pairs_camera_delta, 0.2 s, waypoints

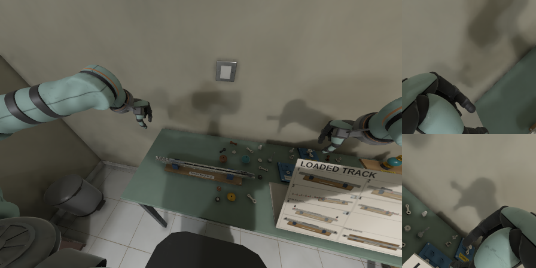R 358 33 393, 2 70 71, 31 -68 66, 14, tips 13 21 104, 13 58 106, 6 37 62. L -190 -40 477, 1 70 71, -16 70 -69, 13, tips 12 -21 104, 13 -58 105, 5 -37 62. Base. Head 11 41. Camera 645, -1 -70 -71

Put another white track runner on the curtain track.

R: position x=+1 y=+0 z=+1 rotation rx=+0.0 ry=-0.1 rz=+0.1 grip=+1 thumb thumb_x=+0 thumb_y=+0 thumb_z=+0 index index_x=+0 index_y=+0 index_z=+0 middle middle_x=+0 middle_y=+0 middle_z=-1 | L: position x=+2 y=+0 z=+0 rotation rx=+0.0 ry=+0.0 rz=+0.0 thumb thumb_x=+0 thumb_y=+0 thumb_z=+0 index index_x=+0 index_y=+0 index_z=+0 middle middle_x=+0 middle_y=+0 middle_z=+0 | base forward=+0 left=-63 turn_left=+0.1 | head pan=-0.1 tilt=+0.0
